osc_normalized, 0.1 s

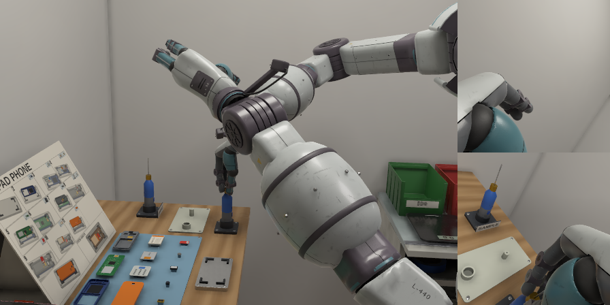R 633 -278 130, 1 2 -100, 52 -85 -2, 5, tips 22 45 153, 34 69 154, 9 70 154. L 633 106 515, 16 -99 0, -89 -14 -42, 119, tips 21 14 152, 30 -130 154, 6 -130 154. Base. Camera 423 1155 630, 14 -95 -27, -99 -15 2

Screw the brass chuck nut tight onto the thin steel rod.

[0.002, 0.001, -0.003, -0.001, 0.005, -0.312, 1.00, 0.000, 0.000, 0.000, 0.000, 0.000, 0.000, 0.000, 0.000, 0.000, 0.000, 0.000, 0.000, 0.000, 0.000, 0.000, -1.00, 0.000, 0.000, 0.000, 0.000, 0.000, 0.000, 0.000, 0.000, 0.000, 0.000, 0.000, 0.000]
